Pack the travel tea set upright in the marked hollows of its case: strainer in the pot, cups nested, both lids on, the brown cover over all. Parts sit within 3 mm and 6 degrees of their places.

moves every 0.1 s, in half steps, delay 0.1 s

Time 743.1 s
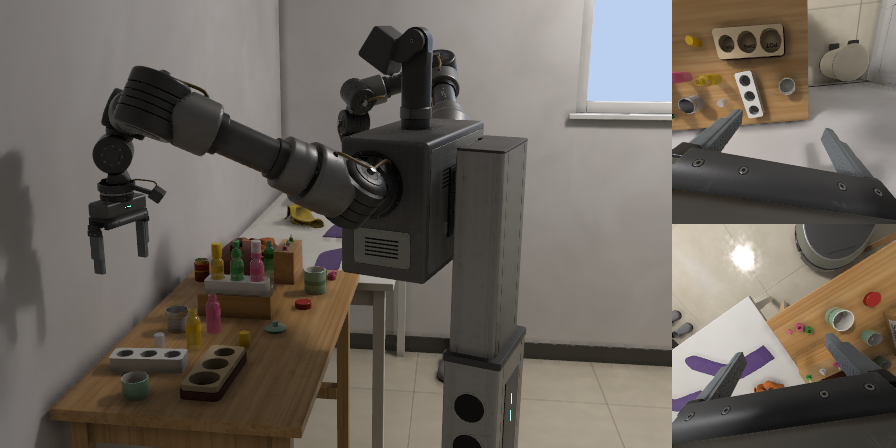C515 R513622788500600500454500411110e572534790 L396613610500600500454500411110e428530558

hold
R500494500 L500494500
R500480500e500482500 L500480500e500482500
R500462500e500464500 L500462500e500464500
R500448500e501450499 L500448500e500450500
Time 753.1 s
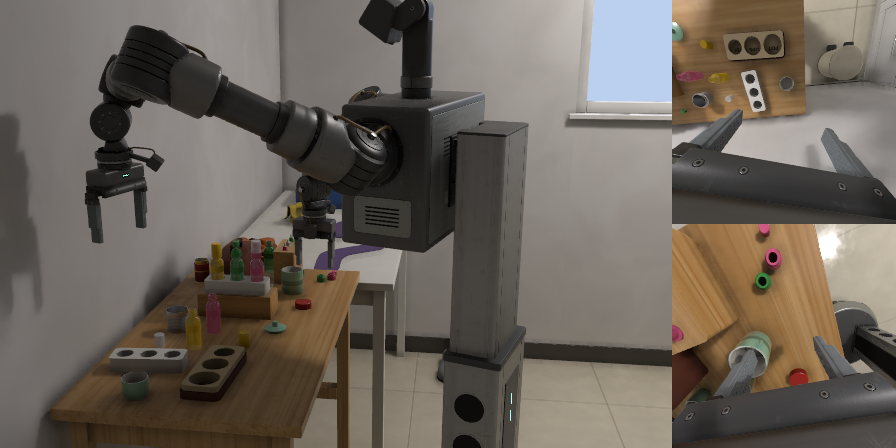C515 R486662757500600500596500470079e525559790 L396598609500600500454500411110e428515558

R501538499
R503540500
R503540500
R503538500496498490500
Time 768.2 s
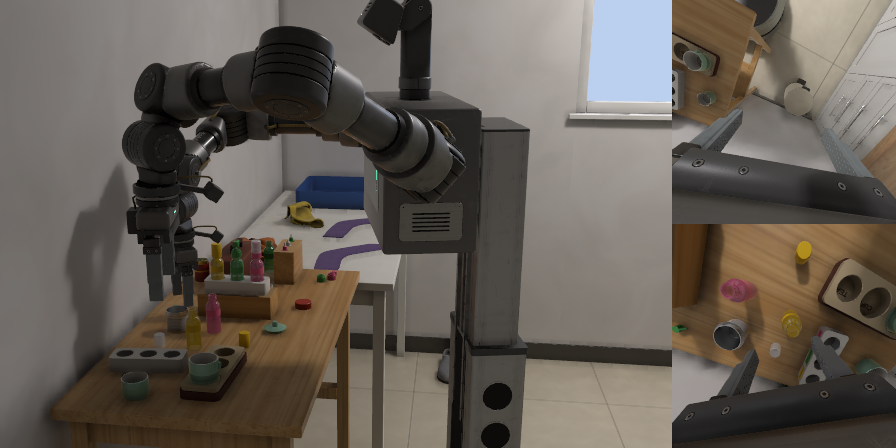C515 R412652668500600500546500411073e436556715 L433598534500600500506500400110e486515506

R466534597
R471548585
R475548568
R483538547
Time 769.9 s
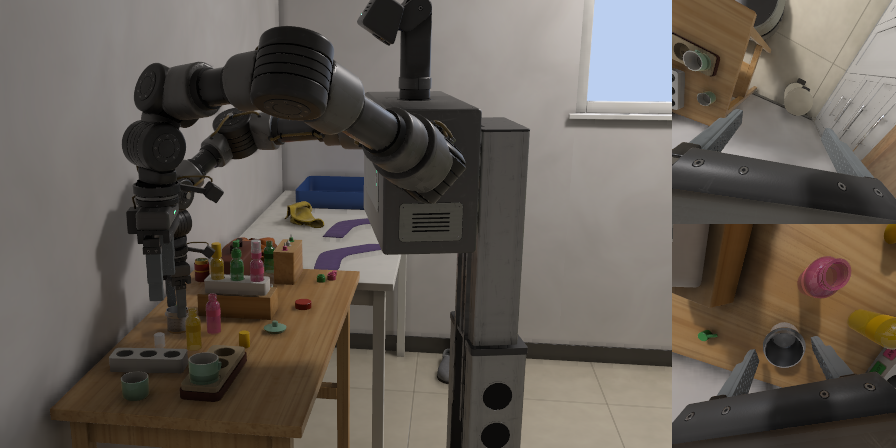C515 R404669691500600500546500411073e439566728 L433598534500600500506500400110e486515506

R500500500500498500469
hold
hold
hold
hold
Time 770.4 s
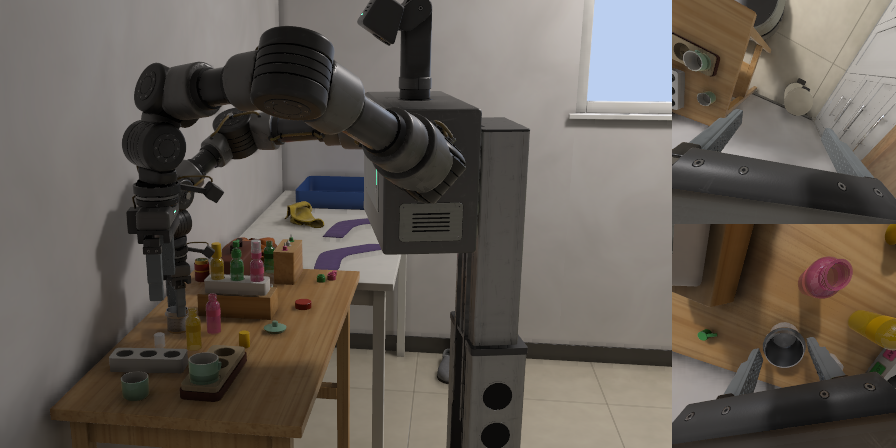C515 R404669691500600500547500412055e439566728 L433598534500600500506500400110e486515506

hold
R501490499
R500472494
R497450479500496500490e496460490
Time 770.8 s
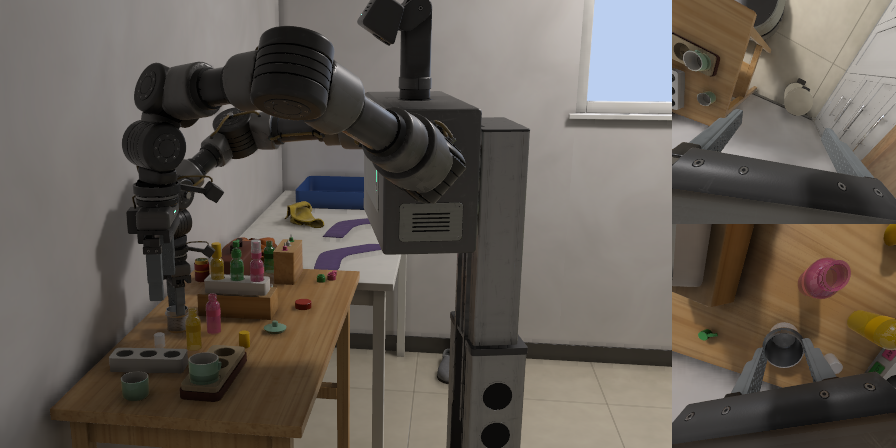C515 R404668691500600500547500412050e439566728 L433598534500600500506500400110e486515506

R496430453500492500500
R497422428500488500500
R498424408500484500500
R503436398499484499500
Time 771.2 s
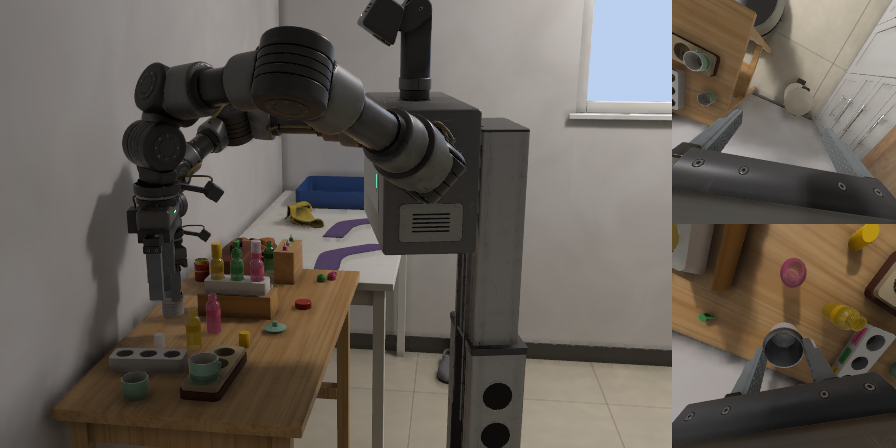C515 R403653678500600500554500416050e437555721 L433598534500600500506500400110e486515506

R506446393499484499500
R515458388500484500500e494472409
R522476384500484500500
R531488384500484500500
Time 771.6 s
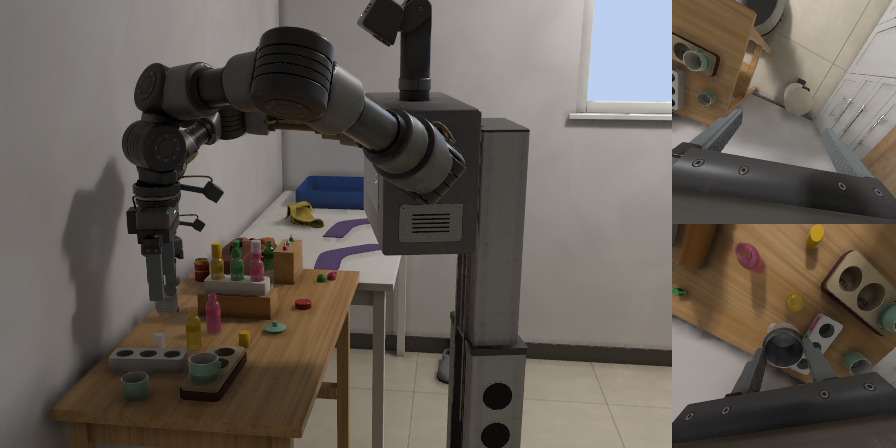C515 R405645657500600500563500422050e436551703 L433598534500600500506500400110e486516506

R539492385500484500500
R549494387500484500500
R556496391500484500500e512498414
R563496396500484500500e516496416
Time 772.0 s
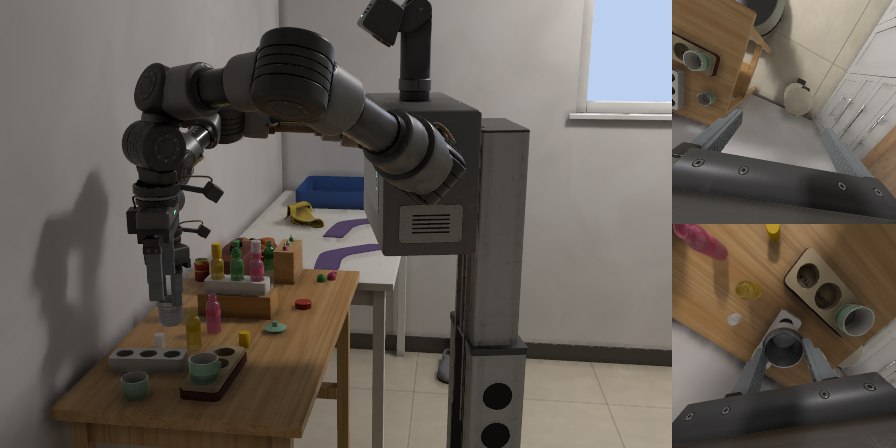C515 R413643637500600500570500428050e437551690 L432598534500600500506500400110e486516506

R569494400500484500500e519494422
R573498408499484499500
R571506418499486499500
R560516435500488500500
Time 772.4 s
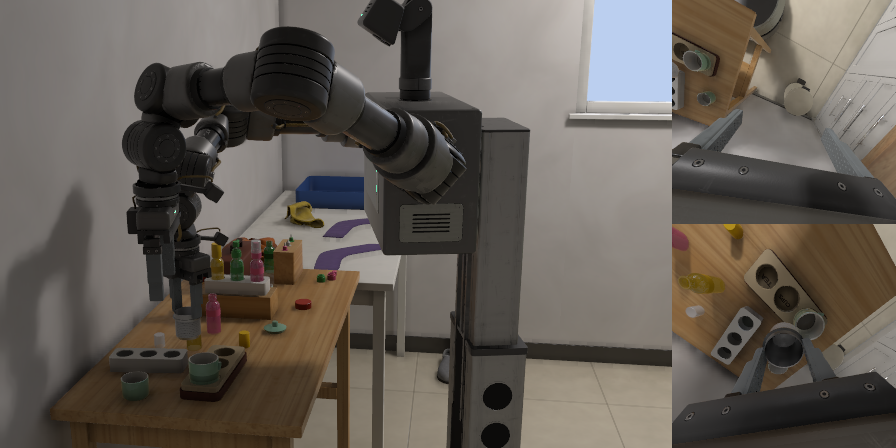C515 R426643618500600500577500436050e440550674 L433598534500600500506500400110e486515506

R541524458499492501500
R521522481
R509514495
hold
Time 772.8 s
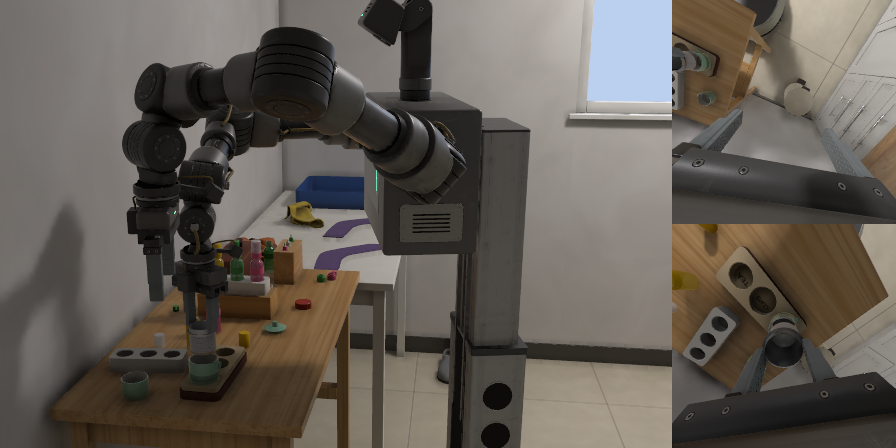C515 R433647610500600500580500440050e443554666 L433598534500600500506500400110e486515506

hold
hold
R500508500
R499518501
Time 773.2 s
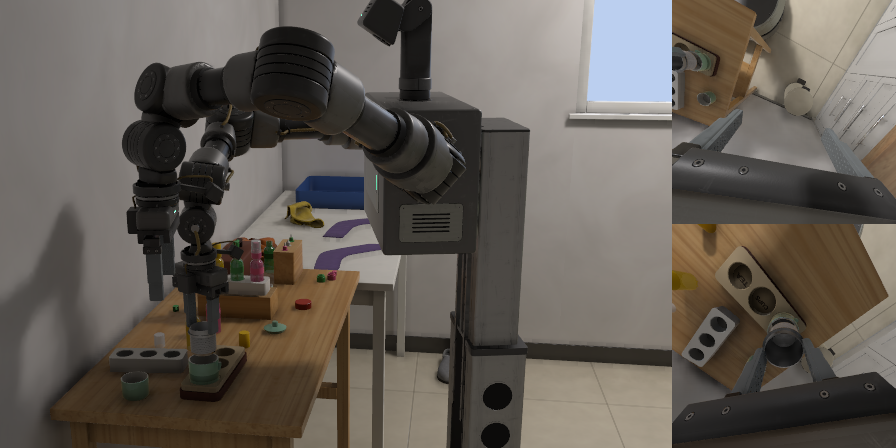C515 R433647610500600500580500440050e443554666 L433598534500600500506500400110e486515506

R499524501
R499524501
R500526500
R500530500
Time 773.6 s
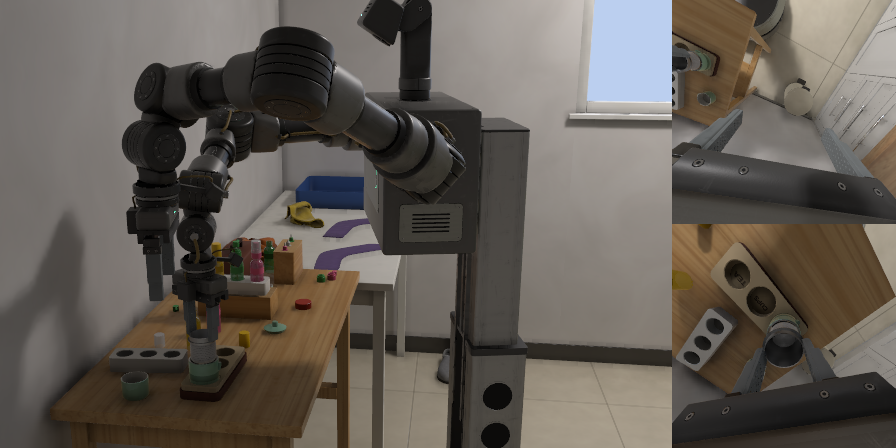C515 R433652610500600500580500440050e443557666 L433598534500600500506500400110e486515506

R500532500
R500532500
R501532501
R501530501
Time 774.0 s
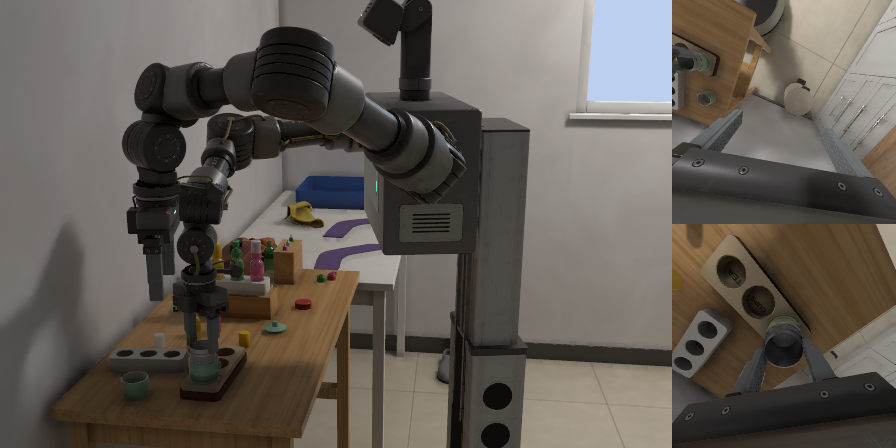C515 R433659610500600500580500440050e443563665 L433598534500600500506500400110e486515506

R500522500
R500512500
hold
hold
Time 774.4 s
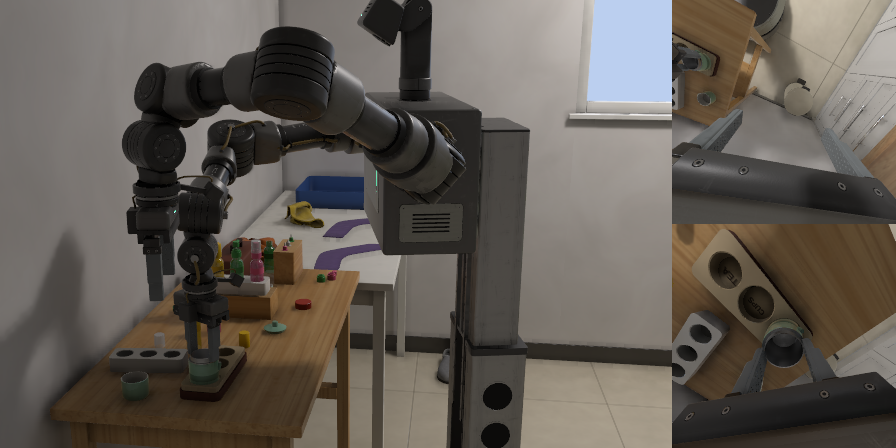C515 R433662610500600500580500440050e444565664 L433598534500600500506500400110e486515506

R500500500501500499516 L495510512500504500463
R500498500 L489522523500510500500
Re502490493 L479542546500518500500
R499494501 L470558562500524500500
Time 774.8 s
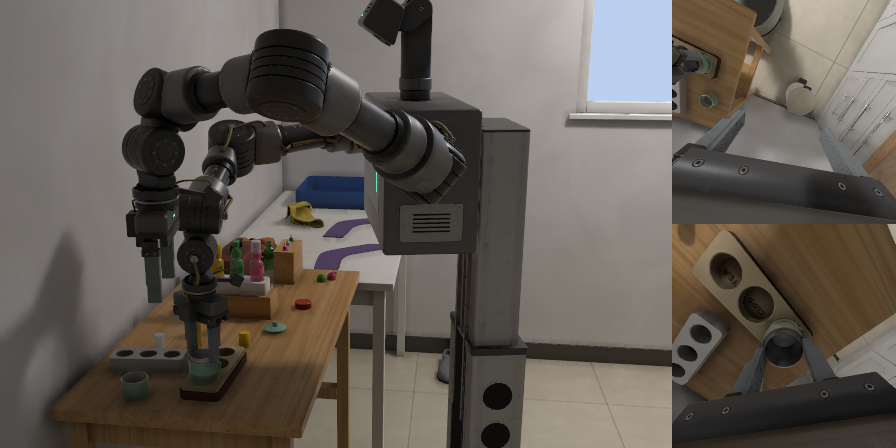C515 R433662610500600501580500440050e444565664 L431601537500600500502500400096e484516507

R500484503 L465570575500528500500
R500468508 L463574579500530500500
R499454523 L464576580500530500500e432534558
R499446544 L463574579501530501500e435546556
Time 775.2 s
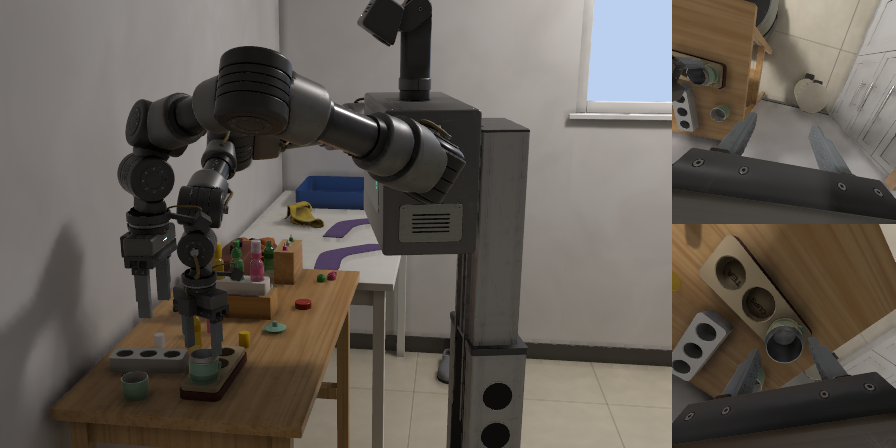C515 R433658611500600500580500440066e444562664 L424614551501600500483500401073e472522515

R502456574 L463574579501530501500e437556556
R501474601 L463572579501530501500e440558562
R501486615 L463574579500530500500
R499490619500498500500 L463574579500530500500
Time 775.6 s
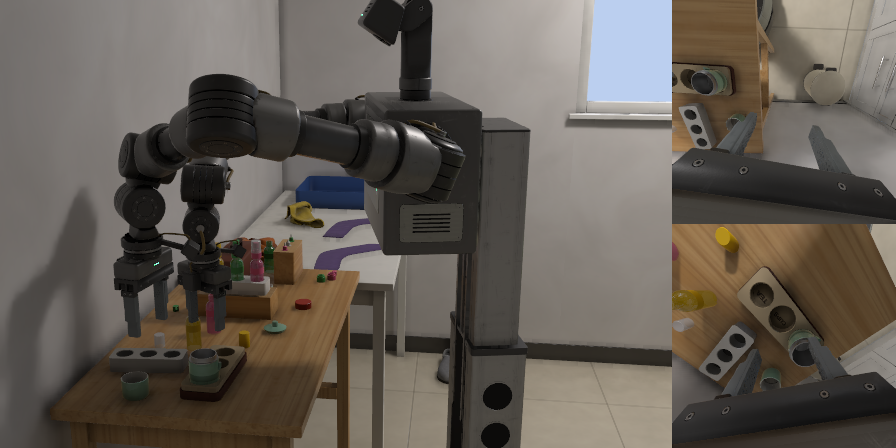C515 R433650626500600500580500440066e439555678 L417629567501600500463500407073e459531527

R500490618 L464574577499530501500
R502488616e494482613 L464574577500530503500
R502490616e501480612 L464572577501530501500
R500490618 L463574579501530501500
